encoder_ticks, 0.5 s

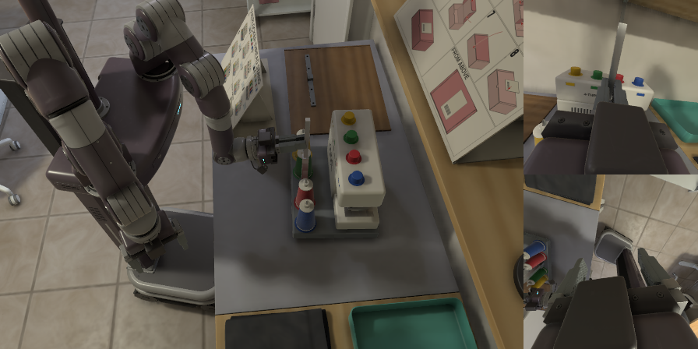R joints 43 -8 26 124 0 38 6, 247 -364 372, 0 0 -100, -77 -64 -1, 94. L joints -38 44 68 68 47 -100 -1, 499 55 279, 97 17 17, 17 -99 -1, 11. Torso joints 825. Base. Camera 569 -677 1226, -14 53 -83, 98 18 -5
2542,1954,2341,3458,2053,2485,2120,94,1621,2545,2825,2819,2586,913,2041,11,825,0,0,2048

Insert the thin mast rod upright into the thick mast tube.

2542,1954,2341,3458,2053,2485,2120,94,1621,2582,2820,2792,2587,911,2045,0,825,0,0,2048
